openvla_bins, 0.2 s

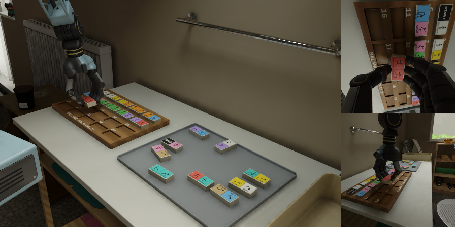R -326 -62 1313, 13 88 46, 80 -37 47, 31, tips 0 -29 176, 30 26 178, 0 25 178, -30 25 178. Camera 1365, 1 -90 -44

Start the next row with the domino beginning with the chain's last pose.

104 116 161 128 118 120 27 128 127 129 128 128 128 128 129 128 128 129 128
